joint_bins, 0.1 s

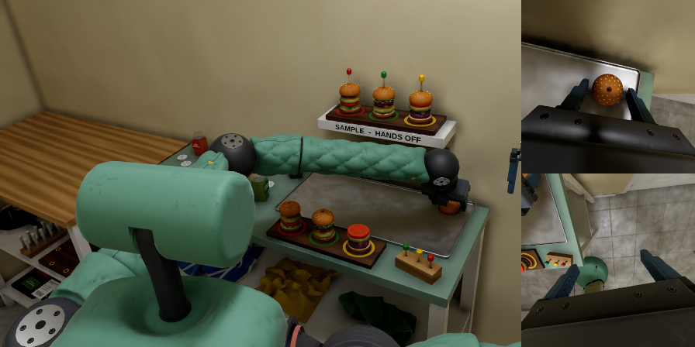R joints 144 87 -118 115 -77 112 -136, 548 -596 236, 0 0 -100, -26 -97 0, 110. L joints 99 -14 -103 69 -107 63 -112, 810 -456 27, 50 -21 -84, -39 -92 0, 67. Torso joints 532. Camera -365 -278 817, 83 24 -49, 21 -97 -12

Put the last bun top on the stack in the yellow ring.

128 128 128 128 128 128 128 255 128 128 128 128 128 128 128 156 128
